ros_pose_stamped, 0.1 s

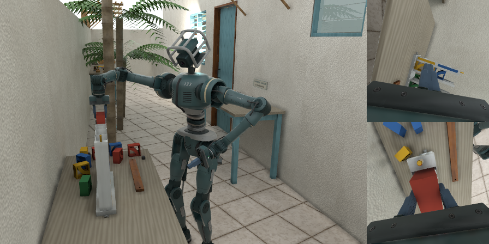R 567 -222 423, 1 0 -100, -86 51 -1, 48. L 402 346 230, 91 -24 -34, 32 -10 94, 0. Base. Camera 1431 1316 865, -68 -68 -27, -70 71 0
right_pose: {position: {x: 0.5673, y: -0.2219, z: 0.4230}, orientation: {x: -0.497, y: 0.868, z: -0.003, w: 0.003}}
right_gripper: {position: 0.0480}
left_pose: {position: {x: 0.4018, y: 0.3464, z: 0.2296}, orientation: {x: 0.650, y: 0.496, z: 0.353, w: 0.454}}
left_gripper: {position: 0.0000}
base: {forward: 0.0000, left: 0.0000, turn_left: 0.000}

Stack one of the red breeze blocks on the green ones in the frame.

right_pose: {position: {x: 0.5663, y: -0.2217, z: 0.3850}, orientation: {x: -0.497, y: 0.868, z: -0.002, w: 0.003}}
right_gripper: {position: 0.0379}
left_pose: {position: {x: 0.4016, y: 0.3464, z: 0.2297}, orientation: {x: 0.650, y: 0.496, z: 0.353, w: 0.454}}
base: {forward: -0.0001, left: 0.0001, turn_left: 0.000}
